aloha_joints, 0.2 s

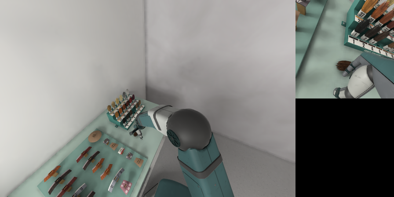R joints -59 34 108 23 0, 305 435 24, -19 -31 -93, 48 80 -37, 22, tips 15 21 124, 15 71 126, 6 43 74. Torso joints 478. Base. Head 28 42. Camera 14 212 727, 66 35 -67, 47 -88 0
[-1.028, 0.588, 1.880, 0.403, -0.004, 0.22, 0.015, 0.021, 0.124, 0.015, 0.071, 0.126, 0.006, 0.043, 0.074, 0.478, 0.000, 0.000, 0.000, 0.490, 0.732]

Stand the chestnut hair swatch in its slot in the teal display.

[-1.067, 0.614, 1.821, 0.435, 0.001, 0.24, 0.015, 0.021, 0.124, 0.014, 0.073, 0.126, 0.006, 0.043, 0.073, 0.478, 0.000, 0.000, 0.000, 0.490, 0.732]
